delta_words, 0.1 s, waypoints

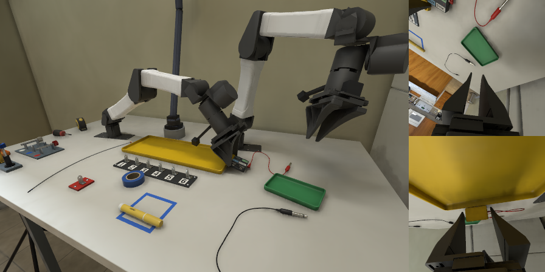R 77 289 543, 56 77 -30, 44 3 90, 55. L 264 172 434, -32 89 -33, 95 30 -12, 21. Camera 318, -1 36 93, 100 3 0

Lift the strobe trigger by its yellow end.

R right 0 tipaway 0 close 25 L right 1 away 1 tipaway 0 open 1
